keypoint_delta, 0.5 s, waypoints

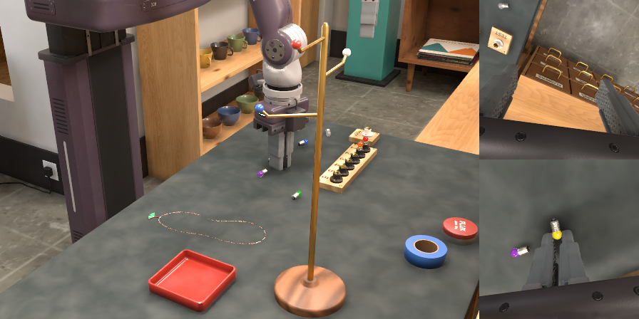R 73 512 1004, 0 100 1, 76 0 66, 10. L 272 324 1263, 0 100 -1, 26 1 97, 94. Camera 526, 0 45 89, 100 1 0

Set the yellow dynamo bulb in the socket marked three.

R550460501507500498494500498 L499500500503500499500500500
